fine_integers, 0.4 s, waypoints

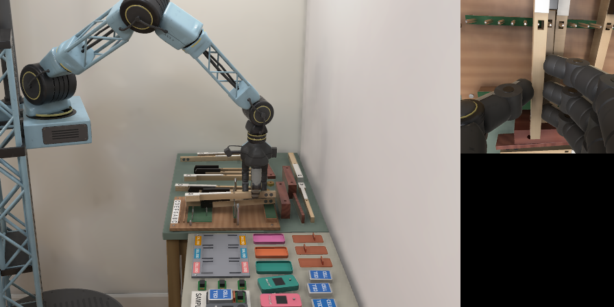R 663 -323 89, 2 8 -100, 31 95 8, 6, tips 0 -15 175, 30 14 178, 0 14 178, -30 14 178. Camera 5 -2009 833, 30 90 -32, 95 -32 0
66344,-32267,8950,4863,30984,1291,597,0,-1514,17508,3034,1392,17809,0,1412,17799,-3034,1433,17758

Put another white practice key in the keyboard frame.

66408,-32228,7955,4921,30965,1292,0,0,1170,16184,3034,-162,17187,0,-143,17179,-3034,-67,17058
